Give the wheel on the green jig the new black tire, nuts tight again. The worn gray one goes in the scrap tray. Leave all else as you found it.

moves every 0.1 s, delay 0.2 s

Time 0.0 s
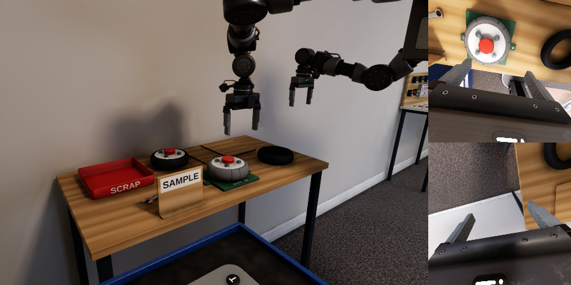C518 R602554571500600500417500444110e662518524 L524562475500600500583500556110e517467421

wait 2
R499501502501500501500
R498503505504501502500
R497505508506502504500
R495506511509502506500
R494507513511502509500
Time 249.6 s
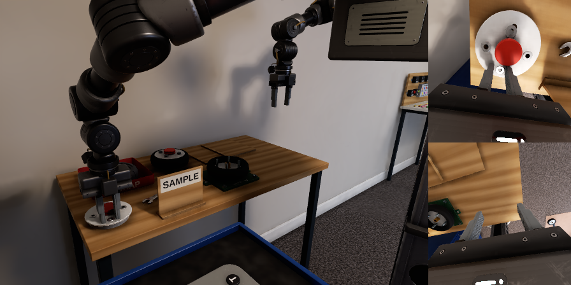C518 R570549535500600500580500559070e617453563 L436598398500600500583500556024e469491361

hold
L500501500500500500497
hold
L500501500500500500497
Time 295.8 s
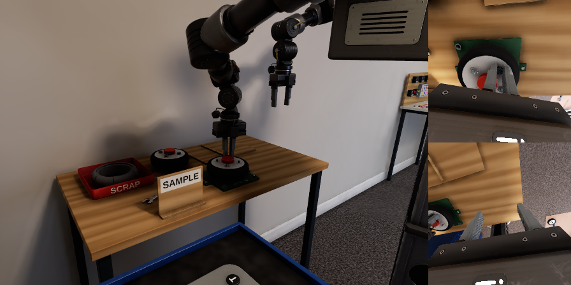C518 R570549535500600500580500559070e616453563 L514588482500600500594500534013e496493431

L501500499500561501500
L501500499500554500510e500484508
L500500500500516500506
L499499500500473500500
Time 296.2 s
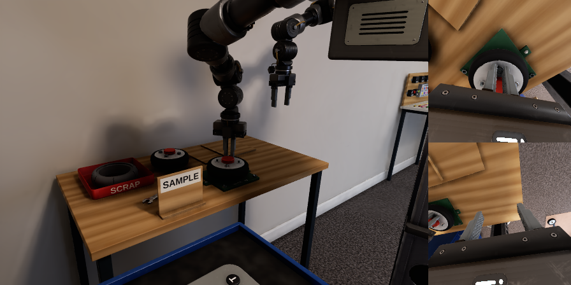C518 R570549535500600500580500559070e616453563 L515588482500600500595500469013e496488433

L499500500500445500500
L498500500500438500500
L498500500500438500500e501515493
L499500500500446500491
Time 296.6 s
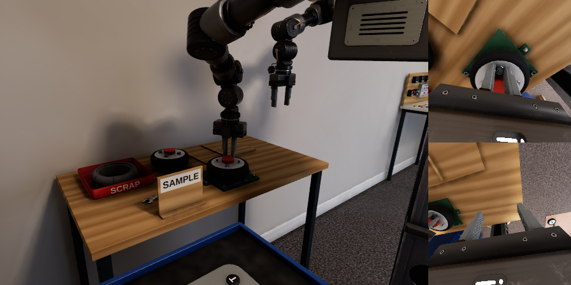C518 R570549535500600500580500559070e617453563 L515588482500600500596500472019e496488433

L500500500500485500500
L500500500500527500500
L501500500500555500500e499484507
L501500499500562500500
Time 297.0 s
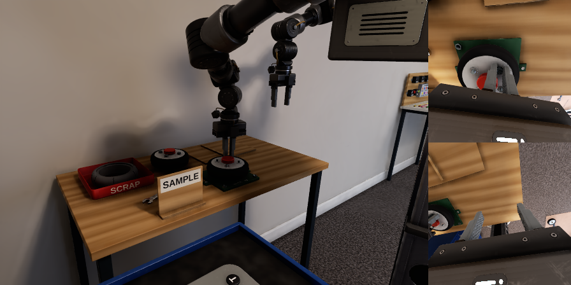C518 R570549535500600500580500559070e617453563 L514588482500600500594500534013e496493431

L501500499500562500500
L501500499500554500510
L500500500500516500506
L499500500500473500500e500505498
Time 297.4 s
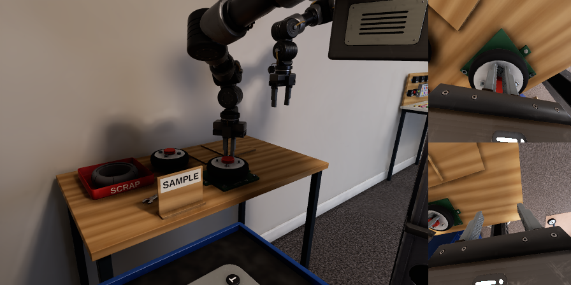C518 R570549535500600500580500559070e617453563 L515588482500600500591500459013e496487433

L499500500500445500500
L498500500500439500500
L499500500500438500500
L499500499500445500491
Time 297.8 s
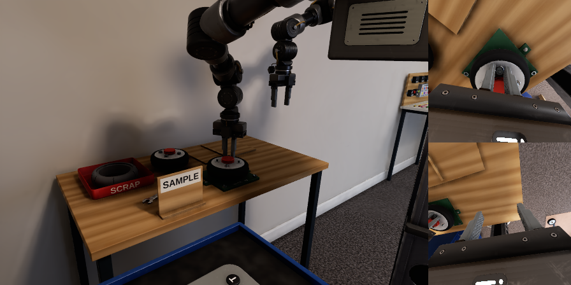C518 R570549535500600500580500559070e616453563 L515588482500600500596500471019e496488433

L500500499500483500500
L500500500500527500500e499490505
L501500500500555501500
L501500500500561501500
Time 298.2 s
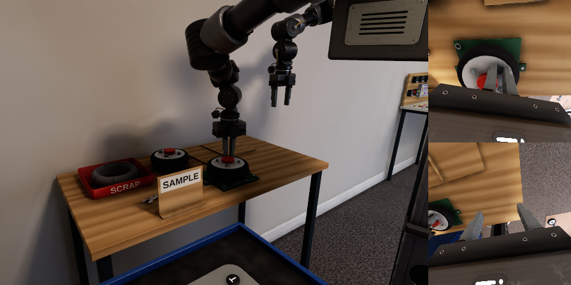C518 R570549535500600500580500559070e616453563 L514588482500600500594500534013e496494430

L501500499500562500500
L501500499500559500500
L500500499500540500500e501487507
hold
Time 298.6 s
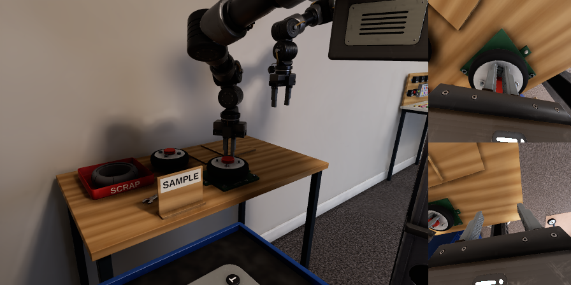C518 R570549535500600500580500559070e617453563 L515588482500600500592500460013e496488433

hold
hold
L499500500500477500506
L499500500500454500500
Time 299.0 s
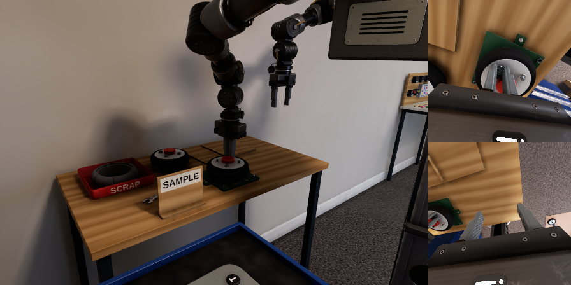C518 R570549535500600500580500559070e616453563 L515588482500600500572500431013e496484435

L498500500500440500500
L498500500500439500500
L499500500500438500500e502515495
L500500500500446500491
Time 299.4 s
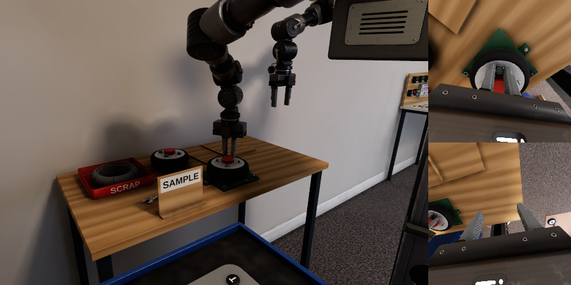C518 R570549535500600500580500559070e616453563 L515588482500600500596500471019e495489433

L500500500500483500500
L500500500500526500500
L501500500500555500500
L501499500500562500500e500482510
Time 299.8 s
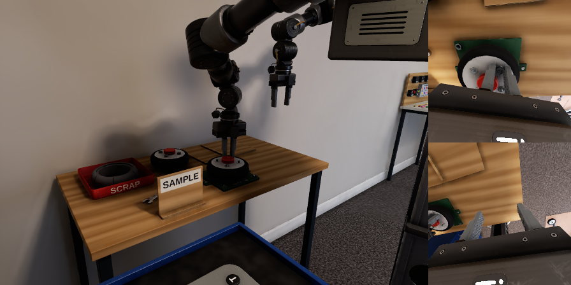C518 R570549535500600500580500559070e616453563 L514588482500600500594500534016e496493430

L501499500500562500500
L501499499500555500506
L500499499500516500500
L499499500500473500500
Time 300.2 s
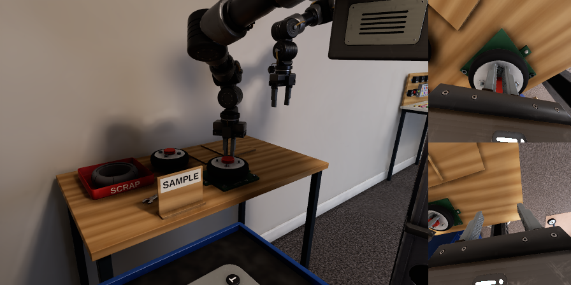C518 R570549535500600500580500559070e616453563 L515588482500600500591500460013e496487434

L499500500500445500500e500513494
L499500500500439500500
L499500500500438500500
L499500500500445500491
